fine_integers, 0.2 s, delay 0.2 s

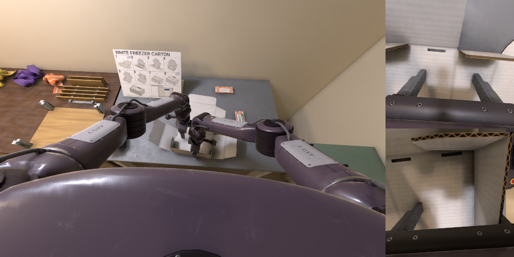R 408 10 14, 1 0 -100, -99 11 -1, 104. L 514 91 21, 0 0 -100, 100 -10 0, 89. Base. Camera 115 4 836, 45 4 -89, 9 -100 0
40849,1021,1387,-20860,23352,-162,10365,51402,9127,2088,-23237,-21056,-7,8862,0,0,0

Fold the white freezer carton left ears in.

40756,1000,582,-21051,23515,298,10400,55948,12087,4535,-23242,-21107,-37,8862,17,6,2
